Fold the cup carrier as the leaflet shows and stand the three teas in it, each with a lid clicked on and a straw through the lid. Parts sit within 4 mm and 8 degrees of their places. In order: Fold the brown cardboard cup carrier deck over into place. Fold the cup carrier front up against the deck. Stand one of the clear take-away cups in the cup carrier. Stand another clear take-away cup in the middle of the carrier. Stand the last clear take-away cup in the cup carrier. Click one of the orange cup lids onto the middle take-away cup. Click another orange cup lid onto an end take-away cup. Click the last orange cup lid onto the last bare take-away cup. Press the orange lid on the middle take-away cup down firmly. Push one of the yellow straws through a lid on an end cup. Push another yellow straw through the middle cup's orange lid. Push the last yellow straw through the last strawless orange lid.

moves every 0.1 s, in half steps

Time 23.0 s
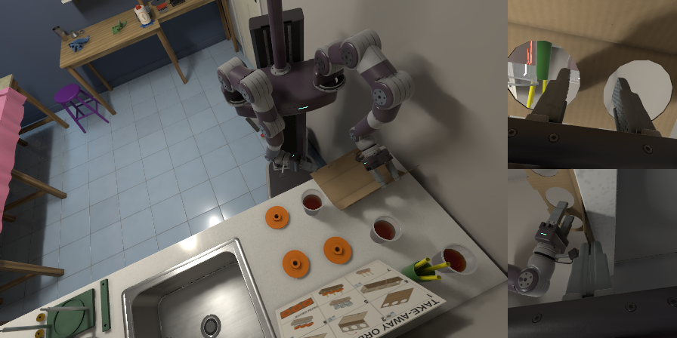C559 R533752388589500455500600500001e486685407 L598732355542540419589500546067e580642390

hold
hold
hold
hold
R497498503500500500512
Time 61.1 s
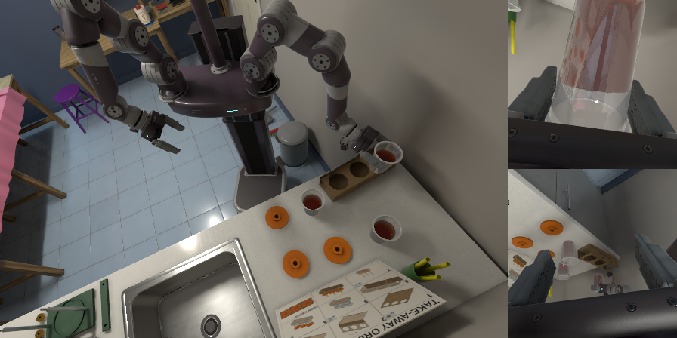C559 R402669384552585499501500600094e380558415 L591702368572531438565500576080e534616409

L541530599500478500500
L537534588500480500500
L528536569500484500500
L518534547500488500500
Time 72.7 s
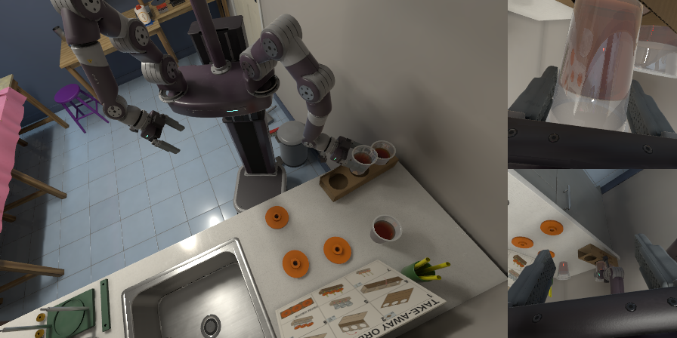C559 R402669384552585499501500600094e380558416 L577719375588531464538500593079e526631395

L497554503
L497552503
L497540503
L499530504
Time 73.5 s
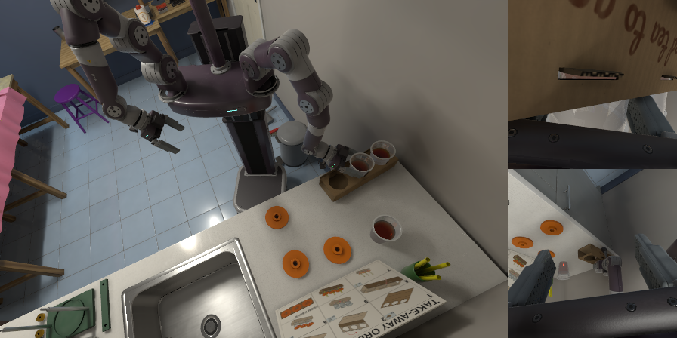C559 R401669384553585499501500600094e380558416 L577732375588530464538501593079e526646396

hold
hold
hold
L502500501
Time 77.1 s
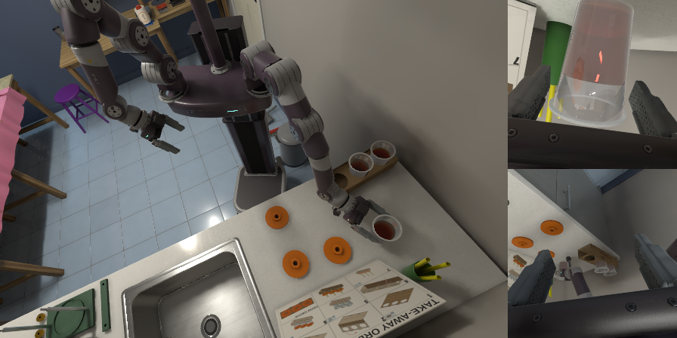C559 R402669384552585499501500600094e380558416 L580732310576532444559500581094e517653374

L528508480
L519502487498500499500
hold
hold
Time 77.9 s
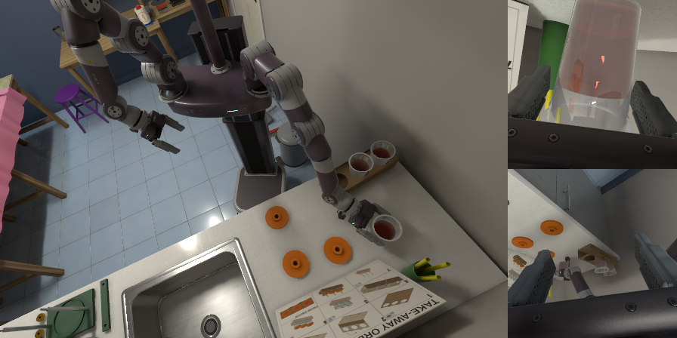C559 R402669384552585499501500600094e380558416 L584733308577531444559500581094e518659375

hold
L497496503500500500497
L497496503500500500497
L499496502498500499497
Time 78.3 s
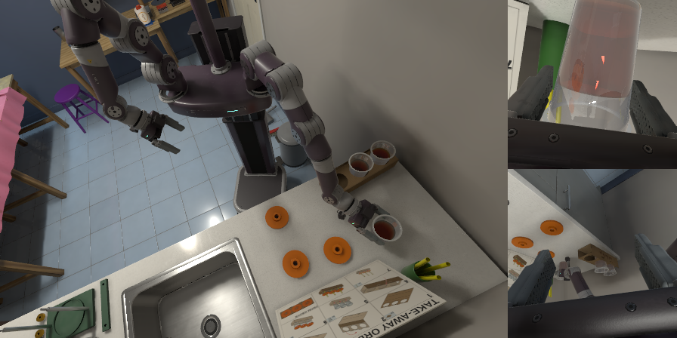C559 R402669384552585499501500600094e380558416 L584733308576531444559500581086e518658375

L499498502498500499497
L499498502500500500497
L499496502500500500497
L497496503500500500497
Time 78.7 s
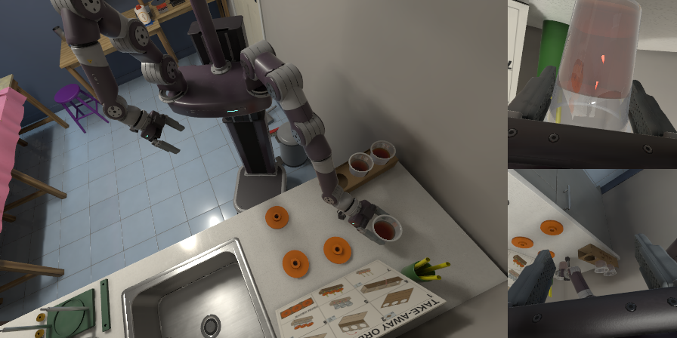C559 R402669384552585499501500600094e380558416 L584733308577531444559500581082e518659375

L497496503500500500497
L497484503
L499464504500500500497
L496444510498498499500
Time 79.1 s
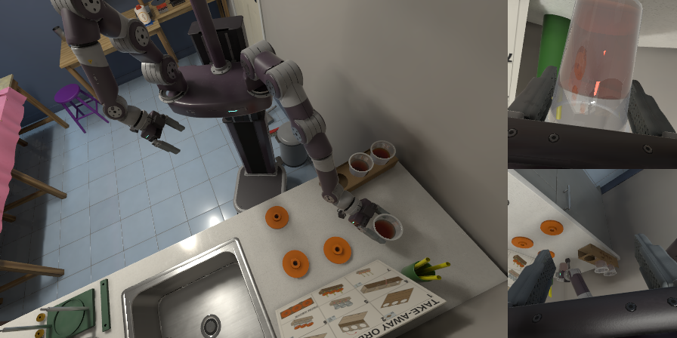C559 R402669384552585499501500600094e380558416 L584729308576531444559500581080e518655375

L487434524498496499497
L476434546500492500500
L466438566501490498497
L459444584500488497500
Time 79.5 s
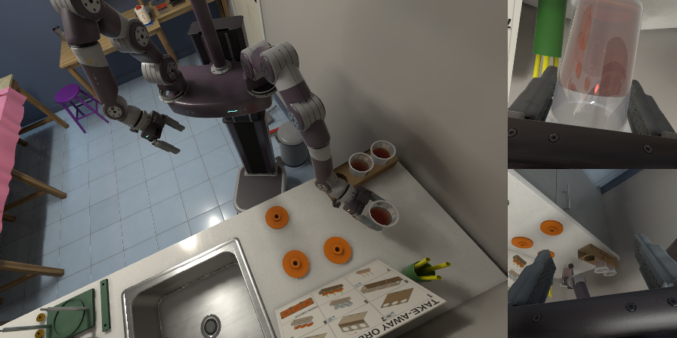C559 R402669384552585499501500600094e380558416 L578717318579532448555500583079e517638375

L455452591498488499497
L454460593498488499500
L453466597498486499500
L453474597500486497500
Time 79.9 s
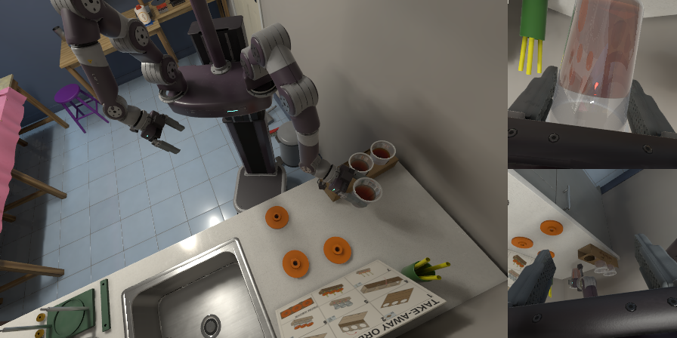C559 R402669384552585499501500600094e380558416 L566709340584531455547500588079e510623379

L452478598500486497497
L454486595500488497500
L454496595498488499500
L460508582498490499500
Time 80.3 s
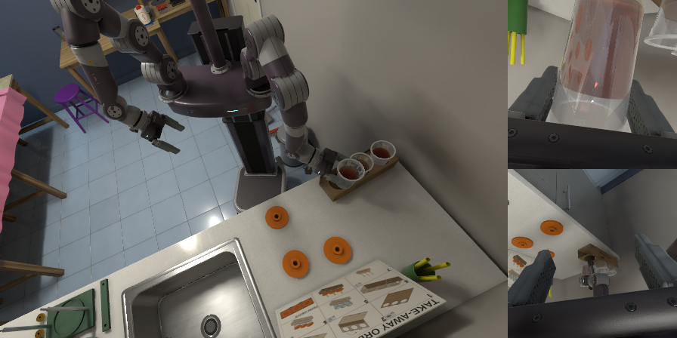C559 R402669384552585499501500600094e380558416 L557708357587531461541500591079e506621381

L472522560500490497500
L484524537
L493512518
hold
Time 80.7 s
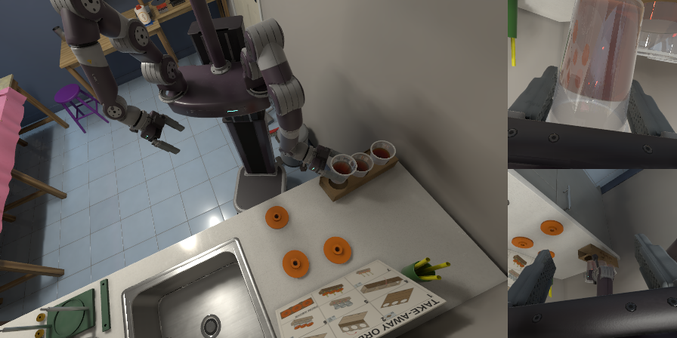C559 R402669384552585499501500600094e380558416 L554712362588530464538500593079e504626381

hold
hold
hold
L493514499
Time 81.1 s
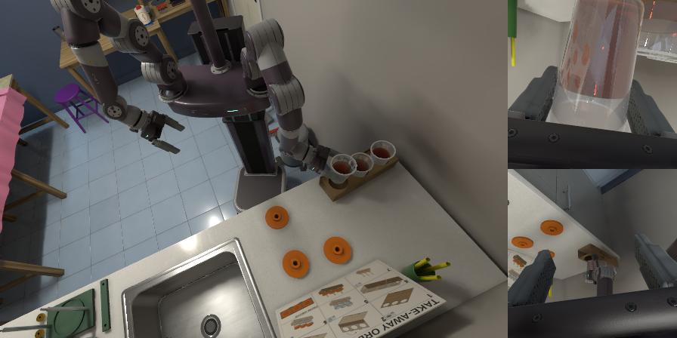C559 R402669384552585499501500600094e380558416 L554712363588530464538500593079e504626381

L489530498
L492544501
L496550502
L497554503
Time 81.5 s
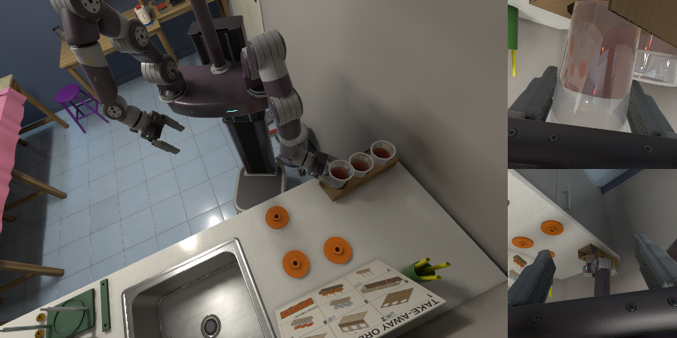C559 R401669384552585499501500600094e380558416 L553722362589530464538499593079e502635379

L499552504
L499542504
L499530504
L500522503
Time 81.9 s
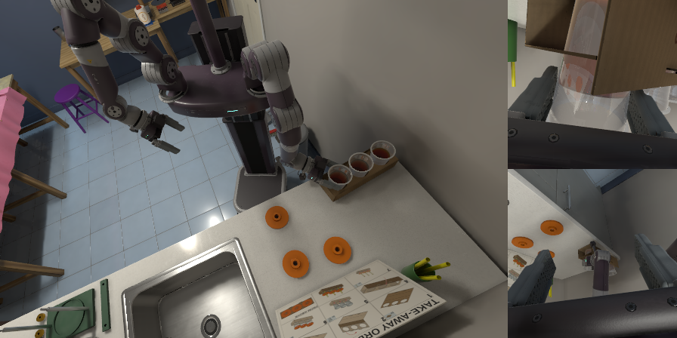C559 R402669384552585499501500600094e380558416 L553731362588530464538499593079e503645379

L502518504
hold
L499506504500500503512
hold
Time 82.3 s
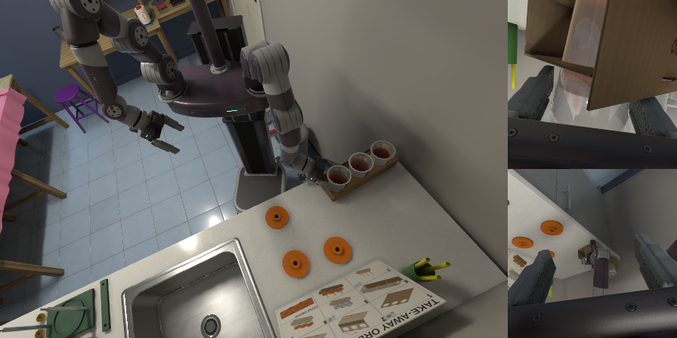C559 R401669384553585499501500600094e380558416 L553733362588530464538500593091e503647380

hold
hold
hold
hold
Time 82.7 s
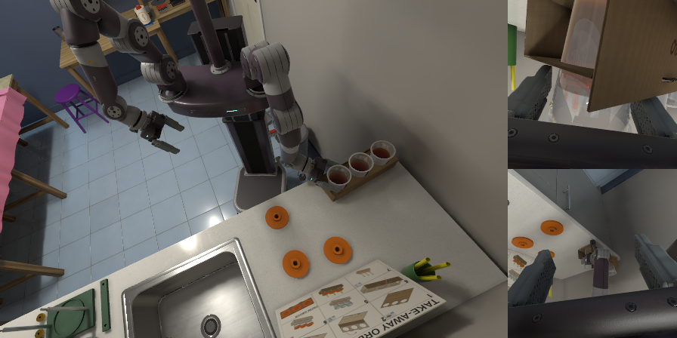C559 R401669384553585499501500600094e380558416 L553733362588531464538499593091e503647380

L486490509
L470480516
L452472522
L444468525
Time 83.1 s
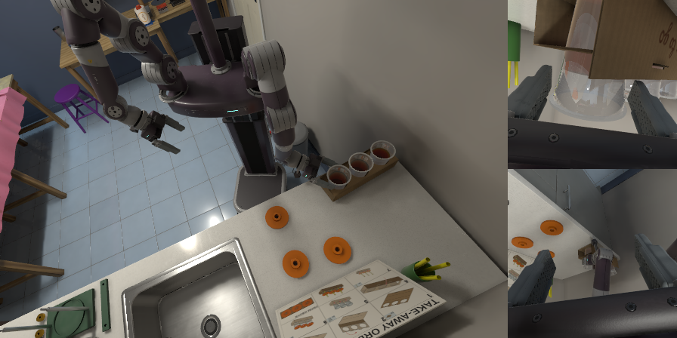C559 R402669384552585499501500600094e380558416 L546729365588531464538500593091e498644379

L449454525
L465436520500498500500
L481418510500500503500
L490412499503506505497
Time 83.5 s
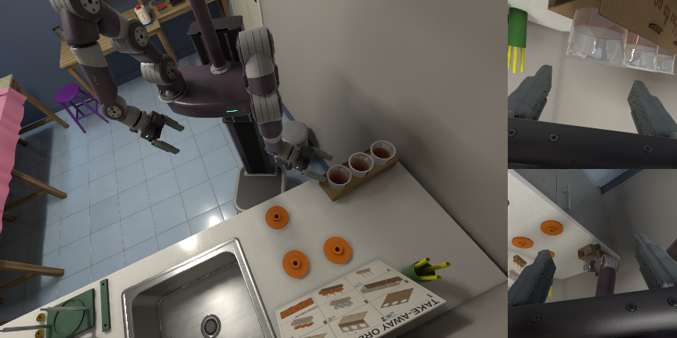C559 R401669384553585499501500600094e380558416 L539715368587533463539500592090e489631378

L482432484511520518500
L466460476518534531497
L451488468519540543500
L445506466516540546497
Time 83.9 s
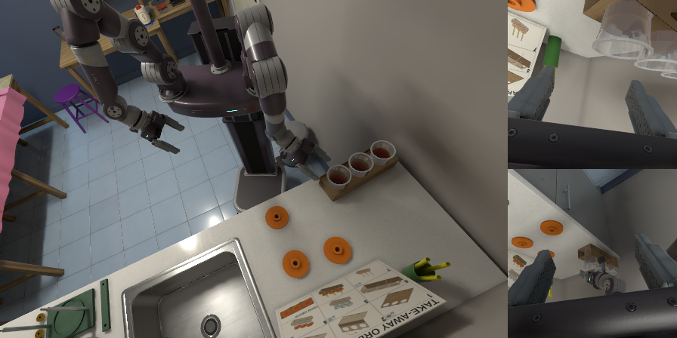C559 R401669384553585499501500600094e380558416 L531709362566556450559503581082e493610383

L439516463513540549500
L435520462512540550497
L428528458517542544500
L420534455526544534497
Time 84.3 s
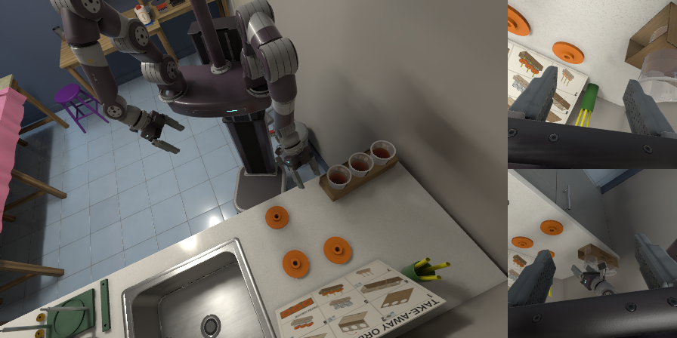C559 R402669384553585499501500600094e380558416 L518714353530577444577516562076e500601386

L413542451535548520500
L410548451540550508497
L410552451543552503500
L413556451544550501497
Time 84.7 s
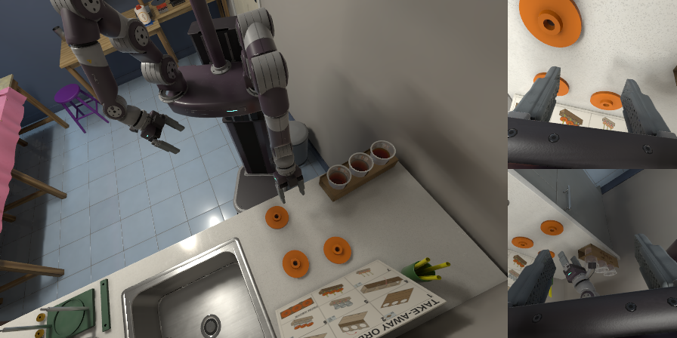C559 R401669384552585499501500600094e380558416 L500725341508592462593507536070e494603378

L416562454543550500500
L420568457543548500497
L440566469537538500500
L458560482530528499497
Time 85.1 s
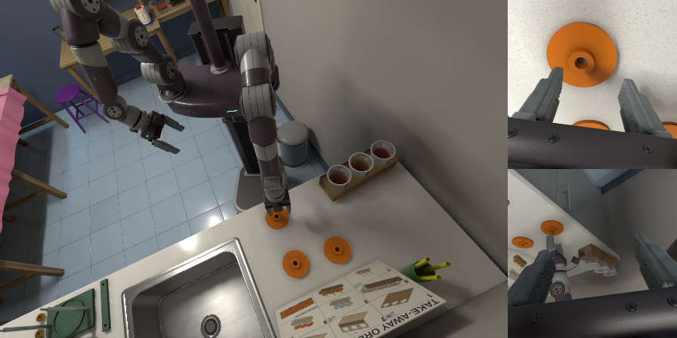C559 R401669384552585499501500600094e380558416 L486739333501599488600500508064e486615367

L476536495517516499500
L490512499506508500496
hold
L500498503499500502500
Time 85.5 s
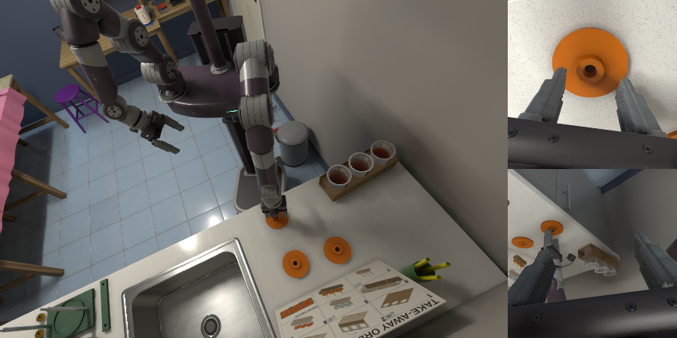C559 R401669384553585499501500600094e380558416 L484742332501600493600500502060e483621364

hold
hold
hold
L500498503
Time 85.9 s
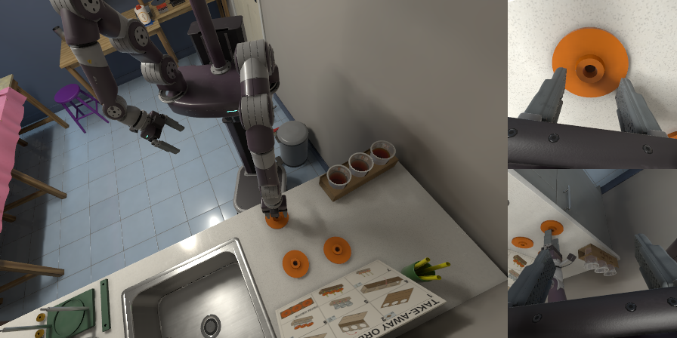C559 R401669384553585499501500600094e380558416 L484742332500600493600500502060e483621364

L499506502
L496520499
L494528498
L497524500
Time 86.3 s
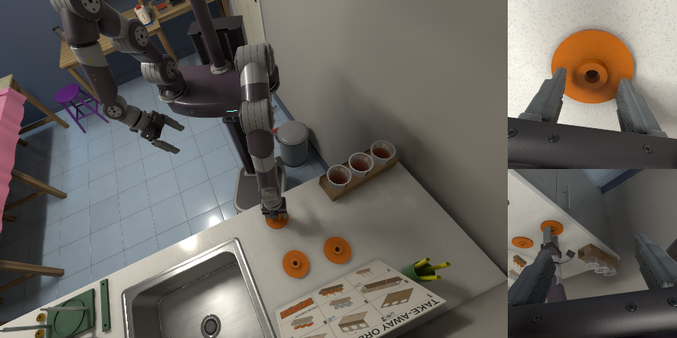C559 R401669384553585499501500600094e380558416 L483747331500600493600500502060e483625363

L499520502
L499520502
L499516502
hold
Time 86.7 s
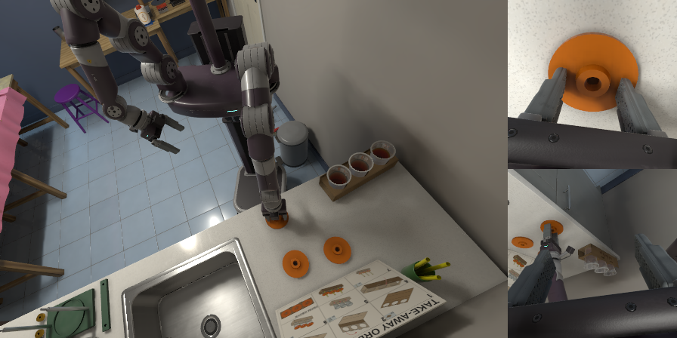C559 R401669384553585499501500600094e380558416 L483750331500600493600500502060e483629363

L502502501500500500460
L502502501500500500460
L500502503500500500460
L500504503500500500490
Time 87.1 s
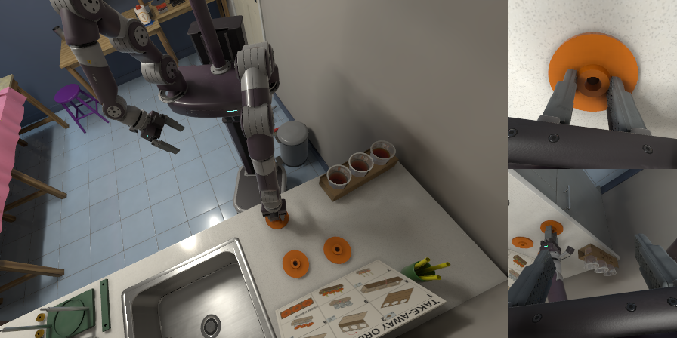C559 R401669384553585499501500600094e380558416 L483750331501600493600499502038e483629363

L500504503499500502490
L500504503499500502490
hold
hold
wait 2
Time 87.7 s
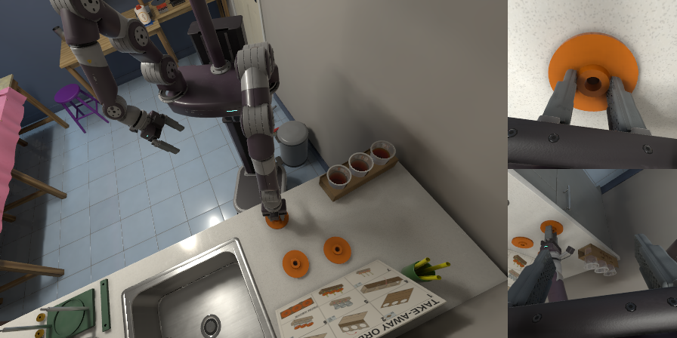C559 R401669384553585499501500600094e380558416 L483750331501600493600500502038e483629363

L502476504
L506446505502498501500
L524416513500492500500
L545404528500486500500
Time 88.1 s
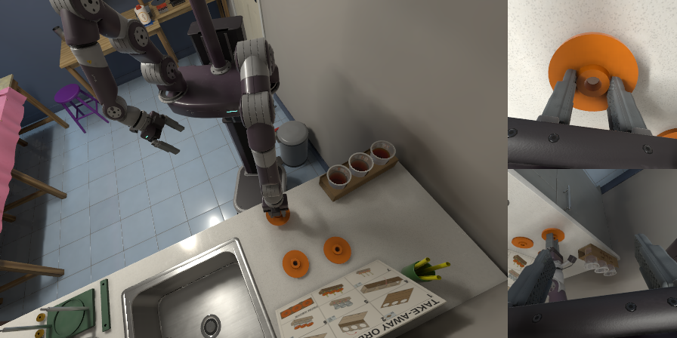C559 R401669384553585499501500600094e380558416 L487738333500600492600500506039e484619365

L570406542500484500500
L590418552503484500500
L603432555503484500500
L608442559503484500500
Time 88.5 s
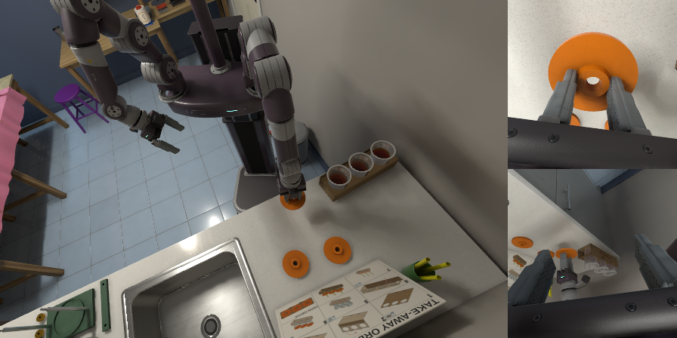C559 R401669384553585499501500600094e380558416 L505722343500600492599501517038e496602373

L609452560501482498500
L612458563501482498500
L614466564501484498500
L615472566503484500500
